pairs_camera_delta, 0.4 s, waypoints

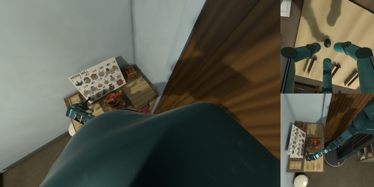R -460 163 833, 1 45 89, 46 79 -40, 31, tips 0 -24 153, 21 12 153, -21 12 153. Base. Camera 1681, 0 -45 -89

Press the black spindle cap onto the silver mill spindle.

position x=+1 y=+7 z=+12 rotation rx=+0.0 ry=-0.5 rz=+0.3 grip=-1 thumb thumb_x=+0 thumb_y=+0 thumb_z=+0 index index_x=+0 index_y=+0 index_z=+0 middle middle_x=+0 middle_y=+0 middle_z=+0 | base forward=+0 left=+0 turn_left=+0.0
